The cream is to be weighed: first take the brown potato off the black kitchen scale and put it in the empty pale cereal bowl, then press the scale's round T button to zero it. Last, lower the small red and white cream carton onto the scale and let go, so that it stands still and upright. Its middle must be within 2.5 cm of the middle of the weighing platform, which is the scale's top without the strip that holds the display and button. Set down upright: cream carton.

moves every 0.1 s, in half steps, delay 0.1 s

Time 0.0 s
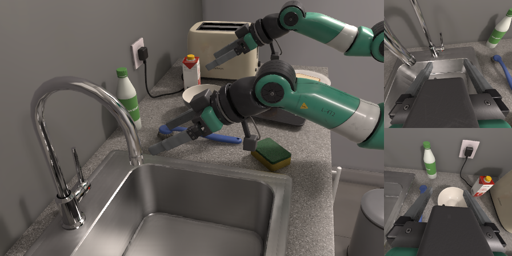C533 R510595485420554525530500595080e616575452 L480595390420554525530500595080e586575357

hold
R509508489500498500500 L501498507501502501500
R522520471501492501500 L504494516503504506500
R543536447501486501500 L508486531503508509500
R562550423500480500500 L513476543503510511500
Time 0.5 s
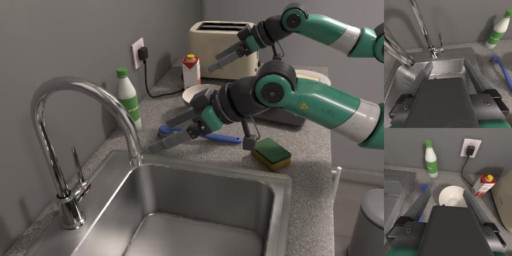C533 R513598482419554523527500596080e620576450 L480594392419552527532500595080e587575357

R578556408499476499500 L515472547504510510500
R587558397499474496500 L515474544504508510500
R592554391497474494500 L511482531503506506500
R595550391499472493500
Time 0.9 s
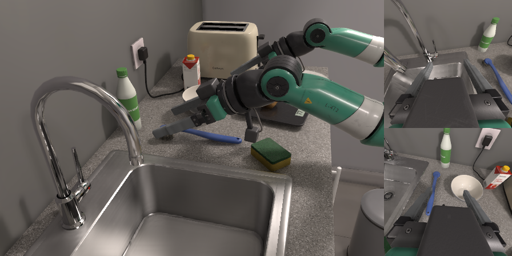C533 R526607466417555512514500599080e636579445 L482590400418547532537500593080e588575358

R597546390499472490500
R598544391500472489500
R599542390499472487500
R599542390499474487500
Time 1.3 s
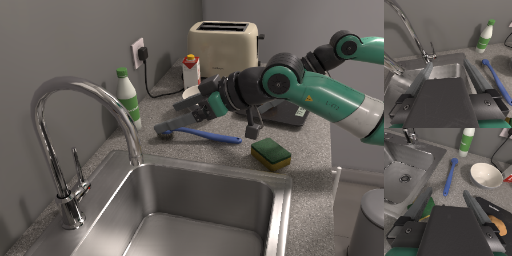C533 R543614448420560499498500600080e653578443 L483590400418547533537500593080e588575358

R598540391499474487500
R595540394500474489500
R584538408502476490500
R566532425502480493500
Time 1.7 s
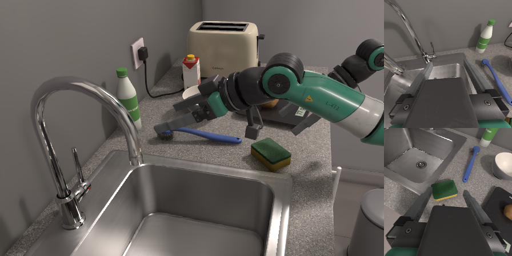C533 R558621431425565488484500599080e664575449 L483590400418547533537500593080e588575358

R543522450500486494500
R523512472
R510504487
hold
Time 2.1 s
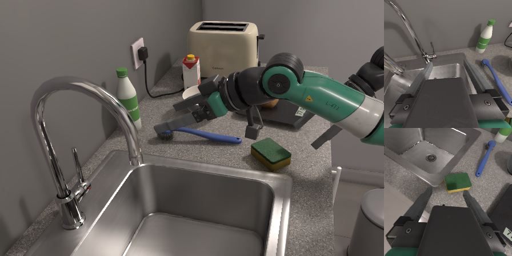C533 R564624425427567484479500598080e666574453 L483590400418547533537500593080e588575358

hold
hold
B500499500
B502493500
B506483500
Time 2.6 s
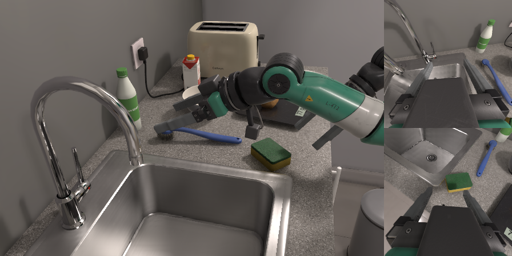C533 R564624425428567484478500598080e666574454 L483590401418547533537500593080e588575359

B511471500
B515459500
B518450500
B521443500
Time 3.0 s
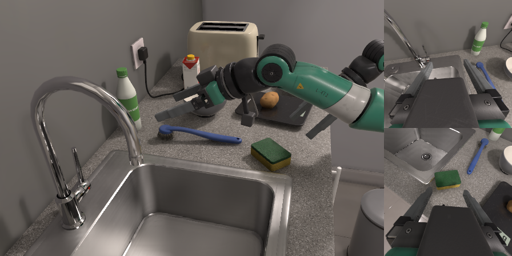C533 R563623445428567484479500598080e665574470 L482590421418547533537500593080e587575375

B522439500
B523436499
B523437499
B522439500
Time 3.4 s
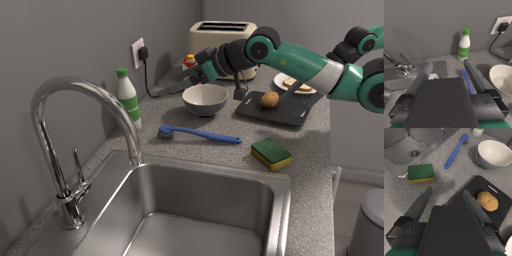C533 R562623470427567484479500598080e664574498 L481590446418547533538500593080e586575403

B520444500
B518451500
B515460500
B511471500
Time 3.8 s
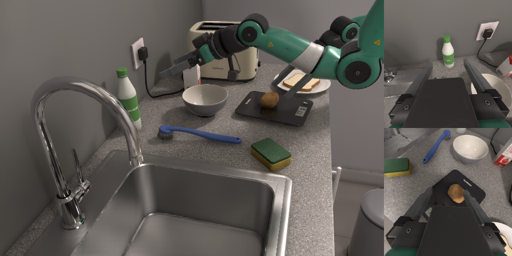C533 R561623492427567484479500598080e663574520 L480590468418547533537500593080e585575425

B506483500
hold
hold
hold
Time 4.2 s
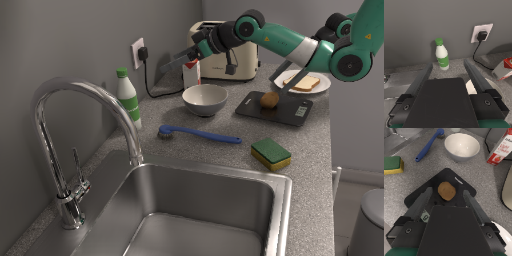C533 R561623496428567484479500598080e663574525 L480590472418547533537500593080e585575430

hold
hold
R490520498500500497500
R482538498500500494497
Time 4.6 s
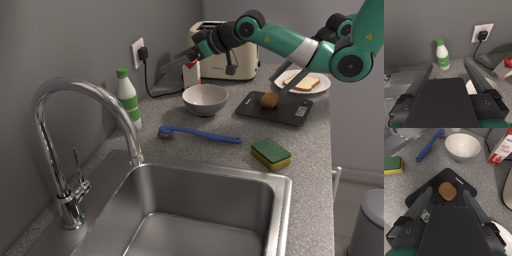C533 R561624496428567484479500598080e663574524 L480590472418547533537500593080e585575430

R473552495502500493500
R473552495501500496497
R476546495
R480536497501500499497
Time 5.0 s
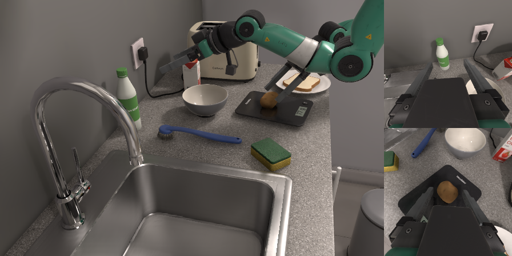C533 R557632495429569484478500598075e657576522 L480590472418547533537500593080e585575430

R489522497
R496512499500500500497
hold
R500500500500500500497
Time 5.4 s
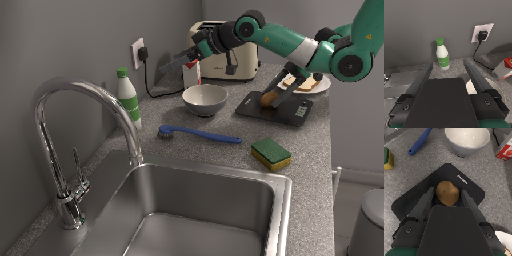C533 R555635495430569485478500598069e655576522 L480590472418547533537500593080e585575430

hold
R500500500500500500497
R500500500
R500500500500500500497
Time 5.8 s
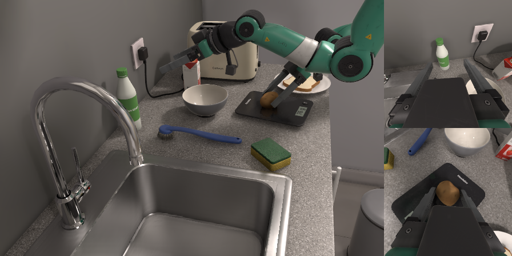C533 R555635495430569485479500598063e655576522 L480590472418547533537500593080e585575430

hold
hold
hold
R493476501499500501500
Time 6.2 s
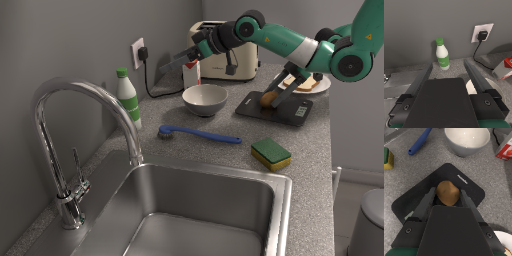C533 R555635495430569485479500598062e655576522 L480590472418547533537500593080e585575430

R482450501499502504500
R452426502498504507500
R421416501498508510500
R391422502498510510500
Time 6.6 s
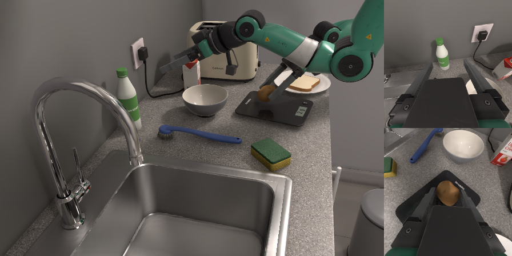C533 R549626495427567485480500598062e652577520 L480590472418547533537500593080e585575430

R374434505498514507500
R363452505500514506500
R357464505500514503500
R359480503500514500500
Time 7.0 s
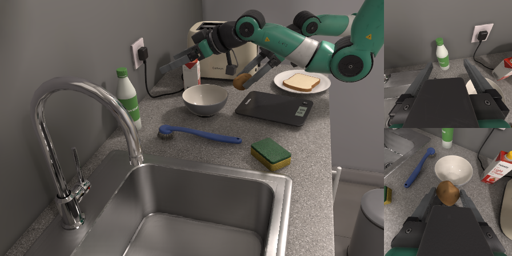C533 R527617496424564491488500599062e633579515 L480590472418547533537500593080e585575430

R368492502500514500500
R390502501500512497500
R417506500500508497500
R449506499
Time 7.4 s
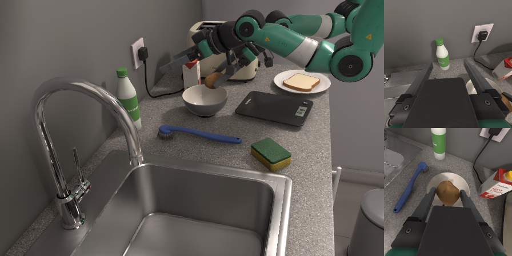C533 R508616496424565496495500600062e614575511 L480590472418546533537500593080e585575430

R475504500
R494502500500502500500
hold
hold
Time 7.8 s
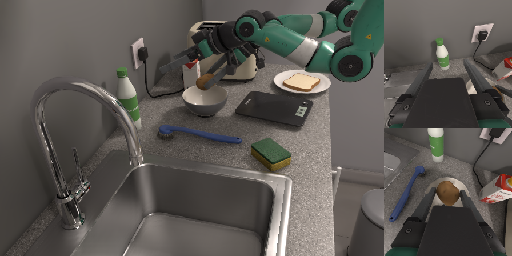C533 R505616496425566497496500600062e611574510 L480590472418547533537500593080e585575430

R500500500
R497514500500500497500
R496536499502500493500
R494560500500500489500
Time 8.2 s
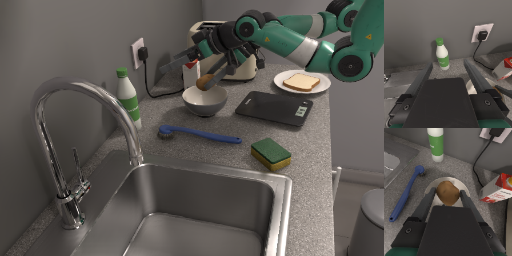C533 R504618496425567497496500600062e610574510 L480590472418547533537500593080e585575430

R493576501502500484500
R493578501500500483500
R493572501500500486500
R496560501
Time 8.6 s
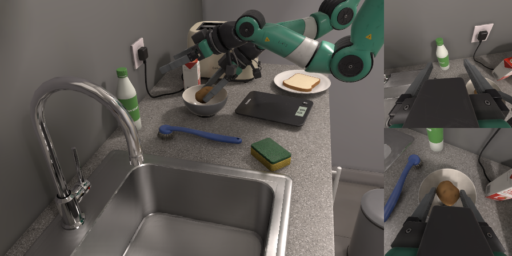C533 R503631496431573497496500600062e603571509 L480590472418547533537500593080e585575430

R497548500500500494500
R500532500
hold
R500506500
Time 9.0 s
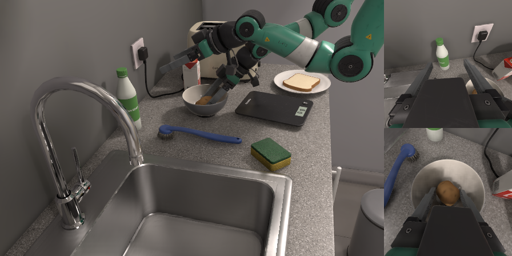C533 R503637496433574497496500600062e600569509 L480590472418547533537500593080e585575430

hold
hold
hold
R500500500500500500506
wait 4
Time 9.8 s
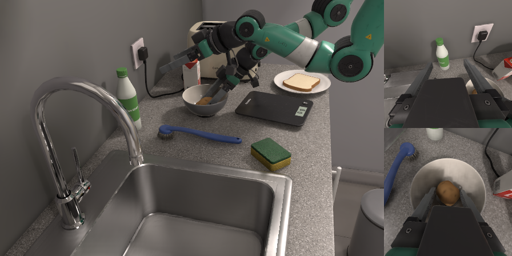C533 R503637496433574497496500600063e600569509 L480590472418547533537500593080e585575430

hold
hold
hold
hold
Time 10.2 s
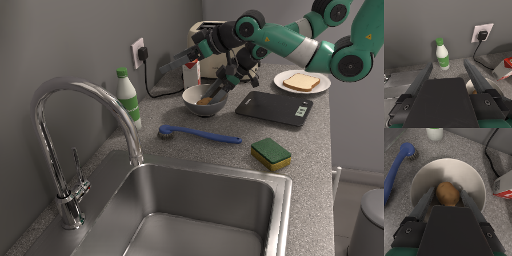C533 R503637496433574497496500600068e600569509 L480590472418547533537500593080e585575430

R504478501
R513452502499498504460
R532422502498494510460
R559408504500492514460
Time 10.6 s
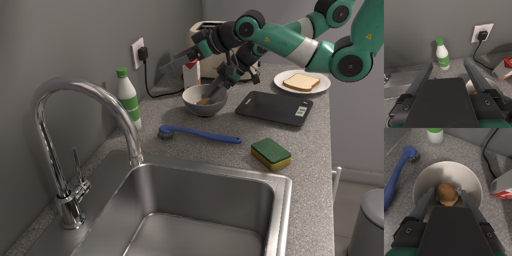C533 R504631496432573496495500600067e605571510 L480590472418547533537500593080e585575430

R589414506500486514500
R613434505500484514460
R630464502498480510462
R639488500500480506500
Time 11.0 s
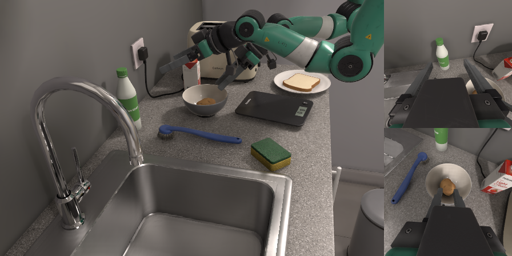C533 R521619497427568490487500599013e626578514 L480590472418547533538500593080e585575430

R641508497500480500500
R644522494500482494500
R644532491502484490500
R643538490503484486500
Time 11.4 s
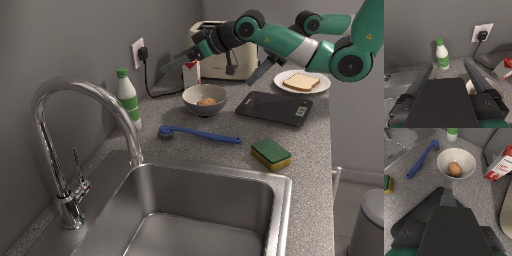C533 R544622496430569483476500597000e647578518 L480590472418547533538500593080e585575430

R642542488506484483500
R642542488505484482500
R637540490505484482500
R630536491505486482500
